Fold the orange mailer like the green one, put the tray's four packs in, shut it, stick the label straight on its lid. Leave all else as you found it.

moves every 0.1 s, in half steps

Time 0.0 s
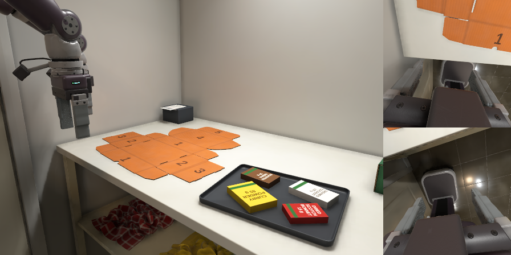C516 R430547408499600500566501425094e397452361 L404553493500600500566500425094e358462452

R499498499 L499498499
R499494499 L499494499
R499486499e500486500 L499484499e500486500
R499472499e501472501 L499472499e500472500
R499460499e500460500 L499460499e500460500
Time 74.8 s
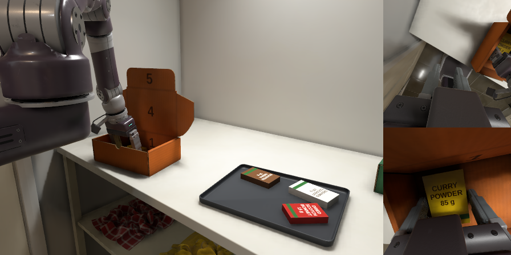C516 R443588482514597522585500447083e438471436 L397548493500600500593500463031e381433456

hold
R498494496
R498484495
R497468493
R495440489500500500503
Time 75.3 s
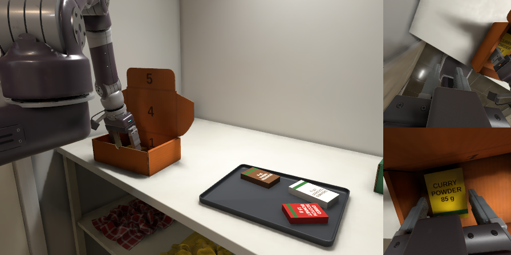C516 R443584481514597522585500447083e438468435 L397548493500600500593500463031e381433456

R496416482
R509402472498500501500
R529404458495500502500
R564436442488500508500
R593472429483500510496
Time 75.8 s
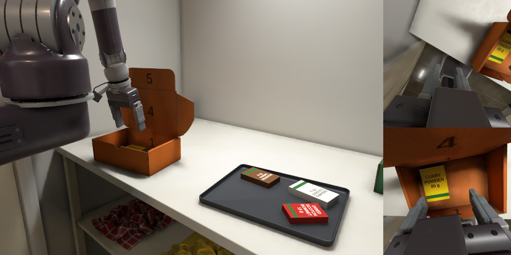C516 R451562471510598517585500447086e443447426 L397548493500600500593500463031e381433456

R608488424483500510500
R612490422483500510500
R612490422483502510500
R611488421481502511497
R610488423483500510500
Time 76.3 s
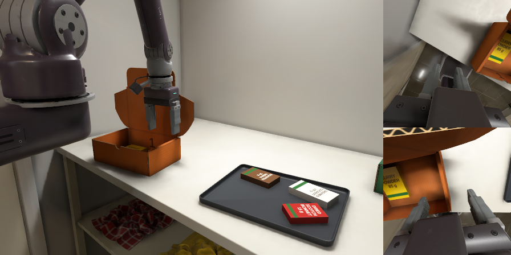C516 R480559451500600502585501447079e465441419 L397548493500600500593500463031e381433456

R611490425482504508500
R610494439485526507500
R607498455490550502497
R597502471495566498500
R583506484498572495500
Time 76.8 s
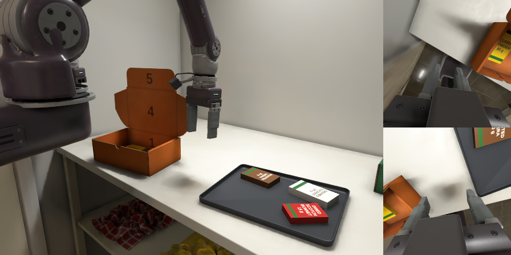C516 R507559440494600495559500419076e484444412 L397548493500600500593500463031e381433456

R574506488498574492500
R574506488500576491500
R575508486501576493500
R575510481501576493500
R578514478500576491500
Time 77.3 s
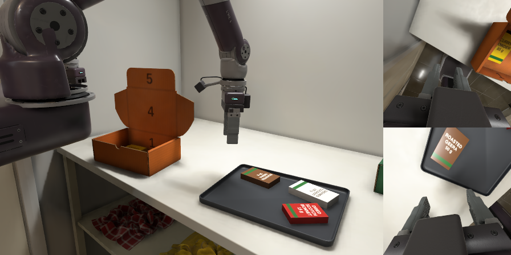C516 R527561437498600498493498400076e494450408 L397548493500600500593500463031e381433456

R576518474499574489500
R574526470499574487500
R572534469499572487500
R563544474497560488500
R549550478498546490500
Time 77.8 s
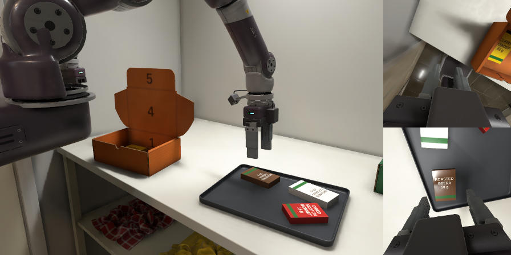C516 R546571430504600495436499423076e504461405 L397548493500600500593500463031e381433456

R528546485499526494500
R510534493500510496500
R501518497
R497504499
hold
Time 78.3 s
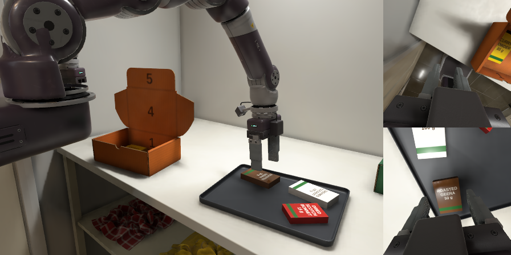C516 R548577429506600494430500429076e506468405 L397548493500600500593500463031e381433456

hold
hold
hold
R497498499
R496498500
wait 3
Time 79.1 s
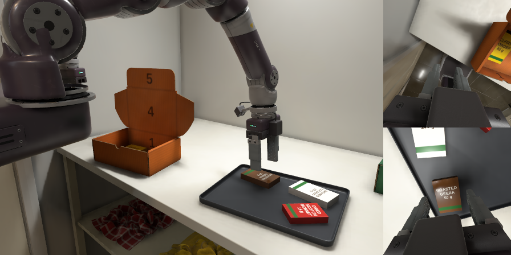C516 R548577429506600494430500429076e506468405 L397548493500600500593500463031e381433456

R500508500
R502522499
R501536497
R501542497500500500500
R500538496
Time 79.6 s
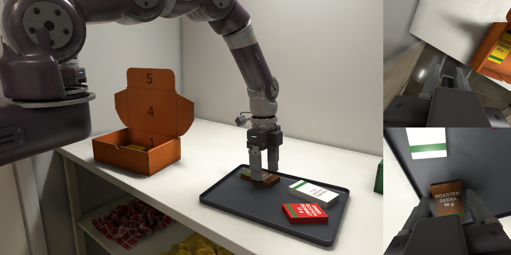C516 R548585429506600494430500429076e508474406 L397548493500600500593500463031e381433456

R500526496
R498512496
R499502498500500500497
hold
R498498501500500500497
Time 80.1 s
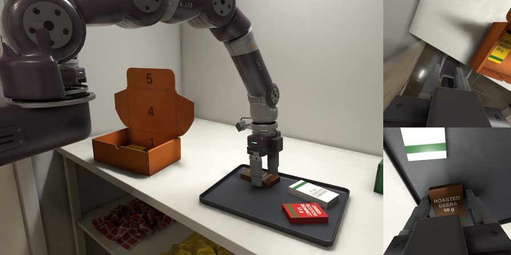C516 R549588428506600494430500429070e508478406 L397548493500600500593500463031e381433456

hold
R497498499500500500497
hold
R499496498500500500497
hold
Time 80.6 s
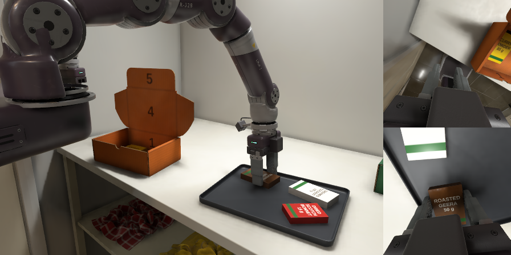C516 R549588428506600494430500429064e508478406 L397548493500600500593500463031e381433456

R499498498500500500497
hold
R497498499500500500497
hold
R497498499501500497497
hold
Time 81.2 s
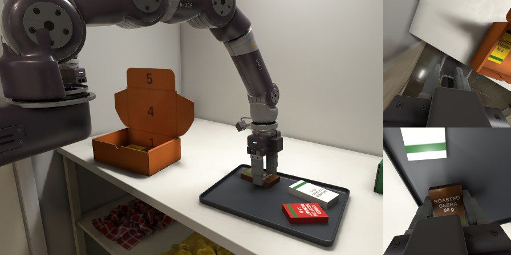C516 R549588428506600494430500429059e508477406 L397548493500600500593500463031e381433456

R499498498500500500500
R500498500500500500497
R500498500500500500500
hold
hold
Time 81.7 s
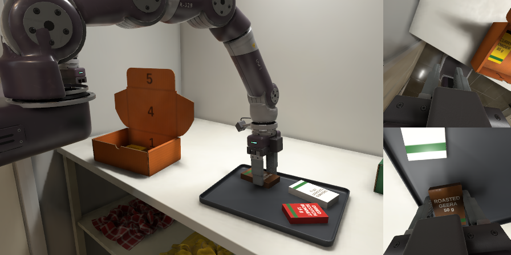C516 R549588428506600494430500429059e508478406 L397548493500600500593500463031e381433456

R497484499
R497468499
R492442502500494500500
R481424506501484502500
R459420516502462505500
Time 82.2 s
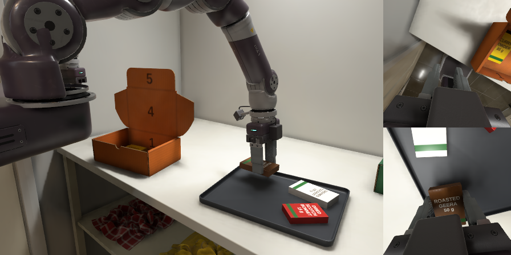C516 R547578429506600495434500425059e506468405 L397548493500600500593500463031e381433456

R436428525502442510500
R426440530501430513500
R423450529501426513500
R421462525501426511500
R421472521500426509500
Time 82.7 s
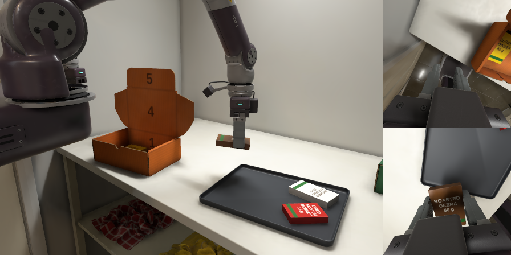C516 R529563436500600498489498401059e496452407 L397548493500600500593500463031e381433456

R422482518499426507500
R423486515497426508500
R424488513497426508500
R424488511499426507500
R420490508501426506500
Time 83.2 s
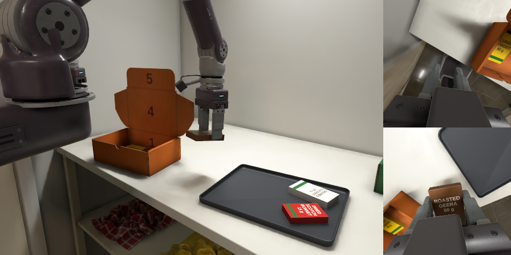C516 R509559440497600495554498416059e485446411 L397548493500600500593500463031e381433456

R414490513501428506500
R406496534503446501500
R399506557507466497500e441494540 Le500502500
R396512572511482495500
R399516577513494494500
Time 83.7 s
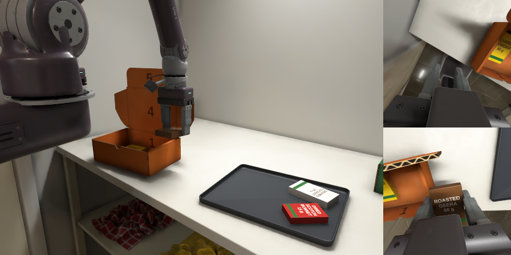C516 R484560451500600498584499446059e470443419 L397548493500600500593500463031e381433455

R400518579513500494500
R408520577513500494500
R441538564512500497500
R475554547508500498500
R495550528
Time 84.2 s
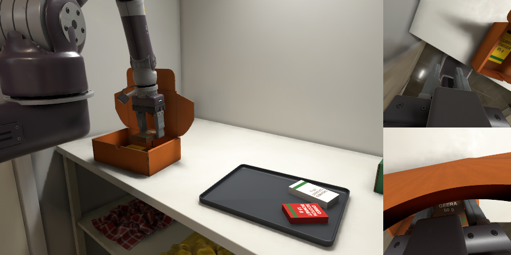C516 R466569469505600507585499447059e457452429 L397548493500600500593500463031e381433455

R503536516
R504516505
R502504499
hold
hold
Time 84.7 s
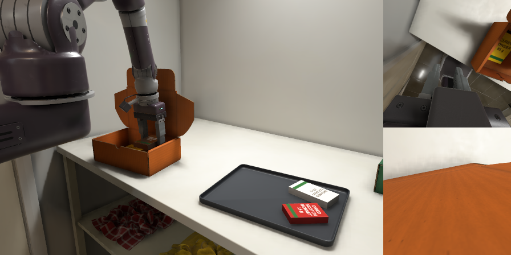C516 R466574471505600508585500447059e457457432 L397548493500600500593500463031e381433455

hold
hold
R501498497
hold
R501498497
R501498497
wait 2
R501510497
R501524497
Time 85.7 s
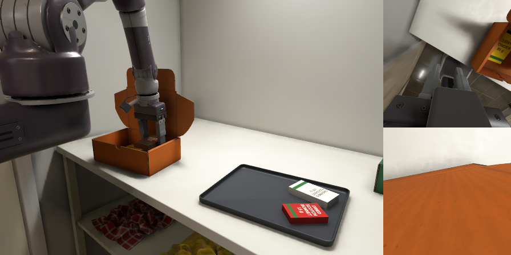C516 R467574471505600508585500447059e458458432 L397548493500600500593500463031e381433455

R499540498
R498552496
R498548496500502500500
R499538498
R499524498
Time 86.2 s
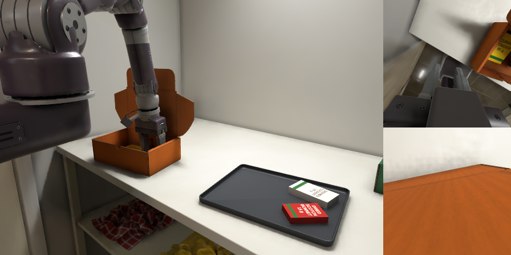C516 R467587471505600507584500446059e458468436 L397548493500600500593500463031e381433455

R501514497
R501506497
hold
hold
R501504497500500500490
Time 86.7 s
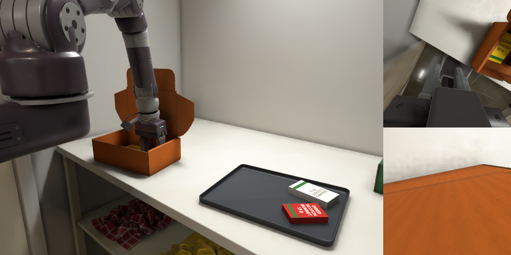C516 R466588471505600507584500446059e458469436 L397548493500600500593500463031e381433456

R501504497500500500490
R501502497500500500490
hold
R501500497
R501498497
hold
R499496498500500500510
